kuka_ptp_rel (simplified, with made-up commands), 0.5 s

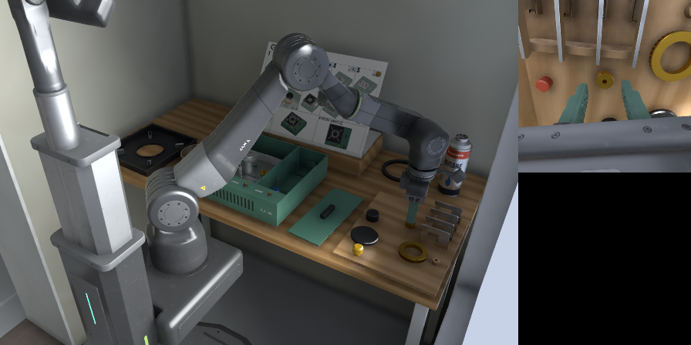R joints 44 51 63 0 65 37, 455 -474 61, 0 0 -100, -99 -14 0, 42. Torso joints 374. Base. Camera -581 -654 829, 71 45 -55, 53 -85 -1

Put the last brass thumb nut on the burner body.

PTP_REL {A1 -0.05, A2 2.24, A3 0.86, A4 0.02, A5 -2.96, A6 -0.01}
